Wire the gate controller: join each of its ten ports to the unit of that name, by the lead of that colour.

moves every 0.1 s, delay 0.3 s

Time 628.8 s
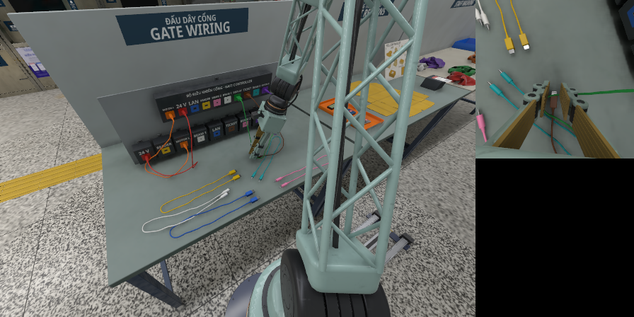C545 R522649413471596497489500599025e544466356 E471544

R503507499499501499490
R501504499499501499490
R500503499499500499490
hold
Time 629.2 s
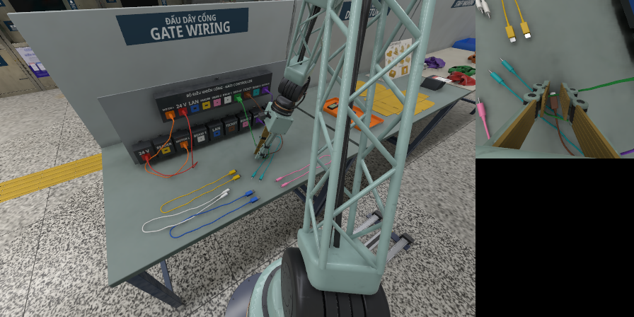C545 R527650413470595497489499599025e548467357 E471544

R500502499499500500492
R500502499499500500492
R500502499500500500492
hold
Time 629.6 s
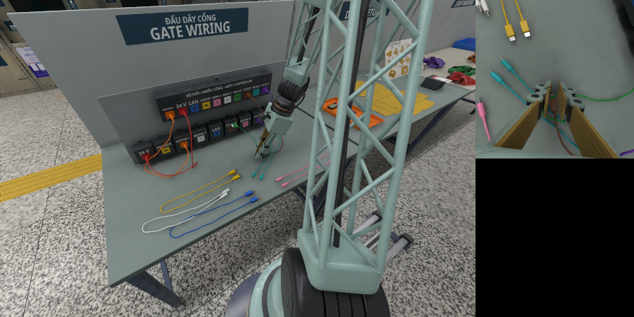C545 R527651413471596497489500599016e547467358 E471544

R500502499499500500493
R500502500499500500493
R500502500500500500495
R500501500500500500500
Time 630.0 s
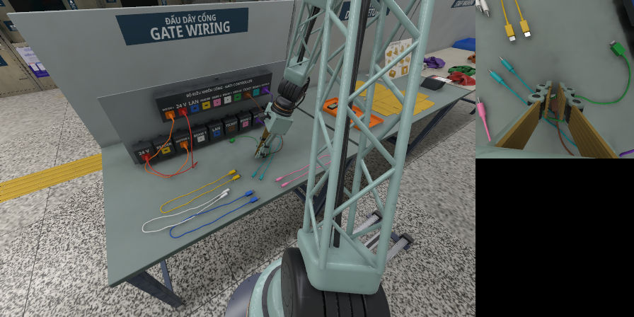C545 R527651413471596498489499599013e547467358 E471544

hold
hold
hold
hold
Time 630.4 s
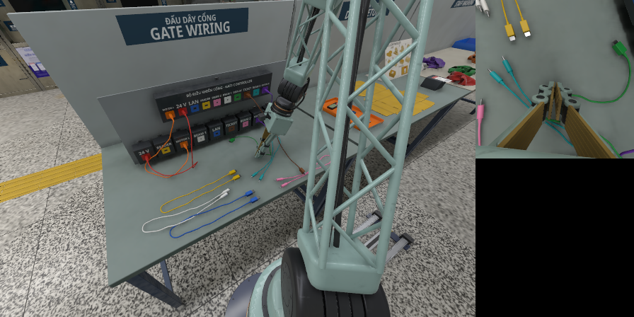C545 R527651413471596497490500599002e547467358 E471544

hold
R500500500
hold
hold
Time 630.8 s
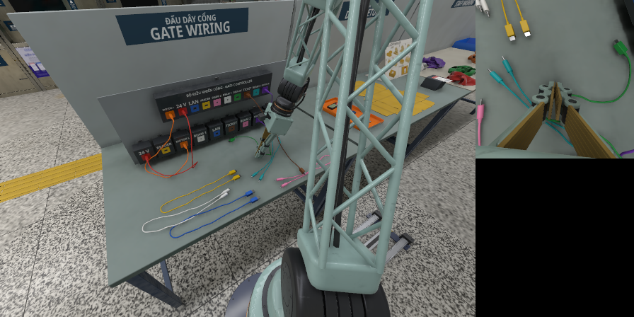C545 R527651413471596497490500599002e547467358 E471544

hold
hold
R500500500
hold
hold
hold
R500500500500500500514
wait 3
